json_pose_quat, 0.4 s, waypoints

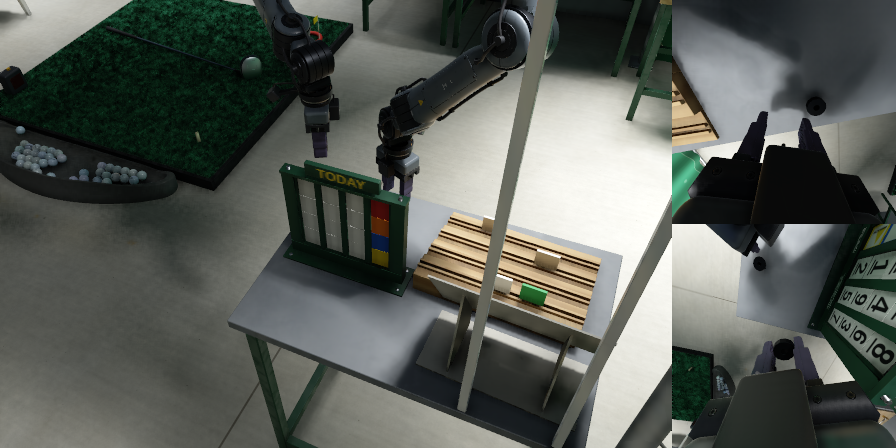R 168 -85 207, 0 0 -100, 90 45 0, 28. L 82 63 50, 0 0 -100, -41 -91 0, 46. Base. Camera 1054 428 1022, -61 -34 -72, -43 90 -6
{"right": {"position": [0.168, -0.085, 0.207], "rotation": [0.000, 0.526, 0.850, 0.001], "gripper": 0.028}, "left": {"position": [0.082, 0.063, 0.050], "rotation": [0.001, -0.978, 0.210, 0.001], "gripper": 0.046}, "base": [0.000, 0.000, 0.000]}

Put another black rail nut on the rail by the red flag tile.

{"right": {"position": [0.231, -0.088, 0.270], "rotation": [0.000, 0.396, 0.918, 0.002], "gripper": 0.000}, "left": {"position": [0.082, 0.015, 0.046], "rotation": [0.000, -0.993, 0.117, 0.001]}}
